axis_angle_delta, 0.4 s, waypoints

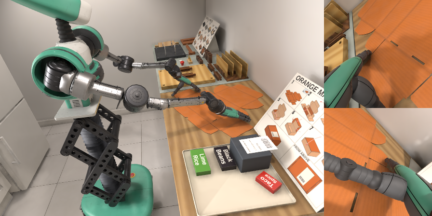R 699 -157 864, 4 1 -100, 97 22 4, 96, tips 122 1 32, 27 143 98, 4 153 102, -18 144 98, -39 125 83. L 533 176 886, -18 -3 -98, -96 -20 19, 96, tips 17 31 114, 27 -142 98, 4 -156 99, -18 -145 97, -39 -125 83. Base. Camera 375 -978 1549, 0 84 -54, 99 -8 -12

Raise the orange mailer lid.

right position: -3.0 -0.1 -0.1; rotation: -0.16 0.98 -0.15 4.0; thumb: 0.0 0.0 0.1; index: -0.1 0.0 -0.1; middle: 0.3 0.3 -0.3; ring: 0.0 0.0 0.0; little: 0.0 0.0 0.1
left position: -0.9 -0.9 -0.3; rotation: -0.10 0.99 0.12 1.7; thumb: 0.0 0.0 0.0; index: 0.1 -0.1 -0.1; middle: -0.1 0.7 0.8; ring: 0.1 0.0 0.0; little: 0.0 0.0 0.0
base: 0.0 0.0 0.0
